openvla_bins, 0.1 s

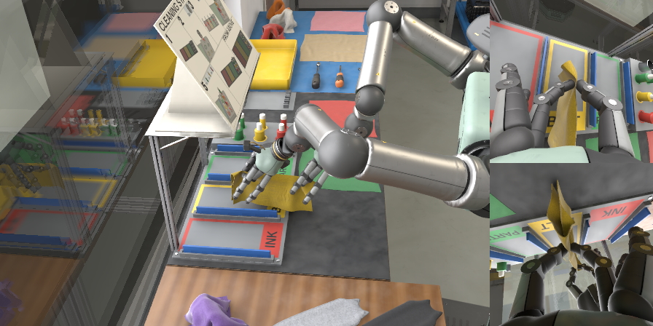R 163 51 1606, -61 65 45, -16 45 -88, 0, tips 0 -13 145, 23 89 139, 0 4 147, -23 90 139. L 4 31 1610, -59 41 69, 11 -81 58, 0, tips 0 16 146, 23 -87 141, 0 -2 147, -23 -78 145. Base. Camera 1097, -7 -81 -58

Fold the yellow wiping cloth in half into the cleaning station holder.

128 128 128 128 128 128 0 128 128 128 128 128 128 128 128 128 128 128 128 128 128 128 128 128 128 1 128 128 128 128 128 128 128 128 128 128 128 128 130 128 128
